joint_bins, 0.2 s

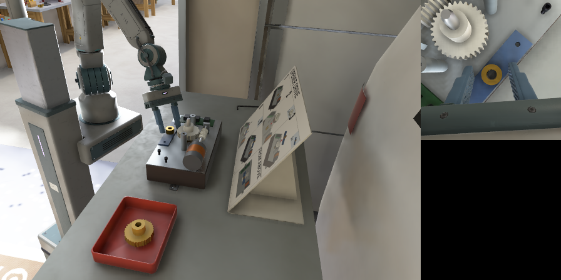R joints 124 2 28 133 -28 21 -136, -6 -415 85, -21 -42 -88, -91 43 1, 46. Torso joints 432. Base. Camera -649 -911 573, 73 40 -55, 50 -86 5

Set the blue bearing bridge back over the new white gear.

128 128 128 128 129 128 127 106 128 128 128 128
